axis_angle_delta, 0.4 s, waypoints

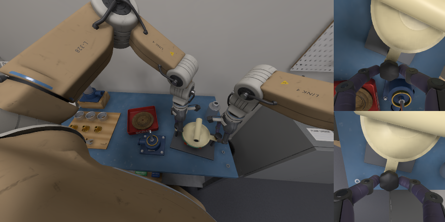R 429 -27 124, 0 0 -100, 90 44 0, 28, tips 0 -23 146, 0 22 146. L 378 162 122, 1 0 -100, -76 -65 -1, 28, tips 0 23 145, 0 -22 146. Base. Head 32 50. Camera 87 43 605, 54 34 -77, 53 -85 0

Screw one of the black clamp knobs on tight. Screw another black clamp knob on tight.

right position: 0.1 -0.1 0.0; rotation: -0.71 0.29 0.64 0.2; gripper: 4.1; thumb: 0.0 -0.6 0.0; index: 0.0 0.6 0.0
left position: 0.1 0.0 0.0; rotation: 0.21 0.70 0.68 0.3; gripper: 3.5; thumb: 0.0 0.4 0.0; index: 0.0 -0.3 0.0
base: 0.0 0.0 0.0
head: -0.4 0.1
